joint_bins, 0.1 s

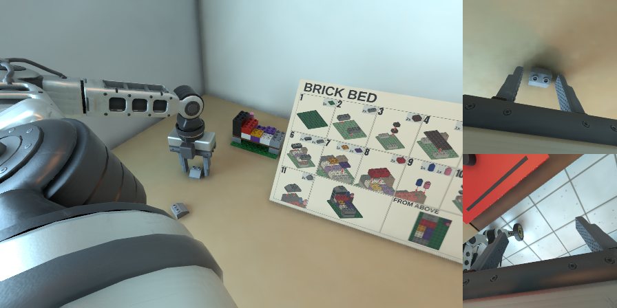R joints 91 1 81 87 89 99 92, 378 -530 184, 0 0 -100, 0 -100 0, 110. L joints 105 103 -124 108 80 -73 49, 276 502 19, 0 0 -100, 66 -75 0, 53. Torso joints 346. Base. Head 54 40. Camera 89 69 468, 44 62 -65, 81 -58 0

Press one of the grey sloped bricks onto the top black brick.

128 128 128 128 128 128 128 255 128 128 128 128 128 128 128 31 128 128 128 128 128 128
